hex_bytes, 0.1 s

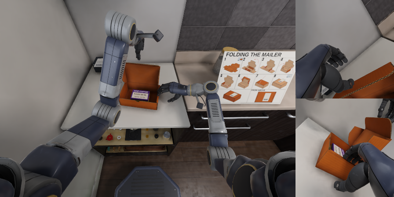R 97 491 409, -54 83 15, -80 -56 21, 64, tips 15 7 125, 21 87 125, 4 87 125, -12 87 122, -27 89 109. L -38 270 507, 2 95 32, -14 32 -94, 45, tips 15 -16 124, 21 -77 126, 4 -77 125, -12 -78 122, -27 -80 109. Base. Camera 554, 0 78 63, 100 0 0

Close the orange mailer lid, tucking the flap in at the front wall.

8008008008008008007D38008008008008008008008008008008008008008008008057D283678F81281786F800800800800800800800800800800800800800800800800800800
